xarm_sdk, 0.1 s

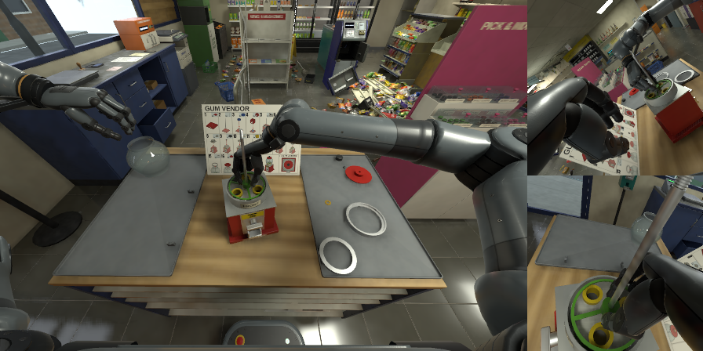R 479 49 201, -31 9 -95, 42 91 -5, 10, tips 17 27 124, 25 63 125, 6 45 63, -14 43 56. L 522 362 338, 8 -40 -91, -19 89 -41, 23, tips 17 -27 124, 25 -66 124, 6 -67 124, -13 -40 66. Base. Head 0 46. Camera 131 0 581, 70 0 -72, 0 -100 0
right.set_servo_cartesian([479.2, 49.0, 201.1, -177.1, -18.7, 154.3])
right.set_gripper_position(91)
right.move_thumb(17.1, 27.4, 123.5)
right.move_index(25.0, 63.5, 125.1)
right.move_middle(5.6, 45.0, 63.1)
right.move_ring(-13.5, 42.6, 56.4)
left.set_servo_cartesian([521.6, 362.4, 337.8, -156.0, -0.1, -168.3])
left.set_gripper_position(204)
left.move_thumb(16.9, -27.1, 123.9)
left.move_index(25.3, -66.2, 124.4)
left.move_middle(5.6, -66.9, 124.4)
left.move_ring(-13.1, -40.3, 66.5)
base.move(0.0, 0.0, 0.0)
head.move(0.0, 45.9)

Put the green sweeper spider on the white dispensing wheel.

right.set_servo_cartesian([479.3, 49.0, 200.7, -177.1, -18.7, 154.3])
right.set_gripper_position(0)
right.move_thumb(18.1, 31.4, 122.5)
right.move_index(25.0, 59.5, 124.1)
right.move_middle(5.6, 45.1, 63.1)
right.move_ring(-13.4, 42.2, 56.7)
left.set_servo_cartesian([521.8, 362.3, 337.4, -156.0, -0.1, -168.3])
left.set_gripper_position(209)
left.move_index(25.6, -66.5, 124.3)
left.move_ring(-13.3, -40.3, 66.0)
